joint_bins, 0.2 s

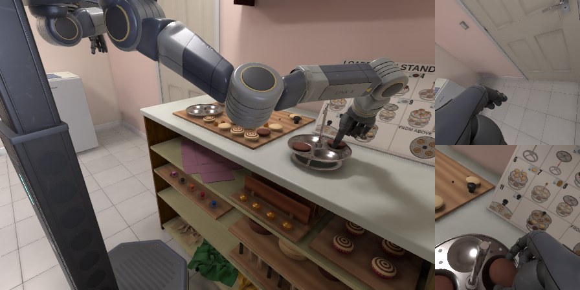R joints 78 68 -64 45 88 -73 -38, 466 -589 942, -7 26 -96, 100 0 -7, 27, tips 15 18 124, 15 75 125, 7 45 66, -10 42 59, -22 41 53. L joints -1 103 71 111 -73 -93 -72, 335 504 1167, 0 0 -100, -79 -61 0, 96, tips 15 12 123, 21 -106 124, 4 -106 125, -13 -107 122, -28 -104 102. Torso joints 633. Base. Camera -237 -687 1230, 70 56 -44, 62 -78 -1

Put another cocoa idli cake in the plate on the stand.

128 128 128 129 128 128 129 31 128 128 128 128 128 128 128 128 128 128 128 128 128 128 128 128 128 128 128 128 128 128 255 128 128 128 128 128 128 128 128 128 128 128 128 128 128 128 128 128 128 128
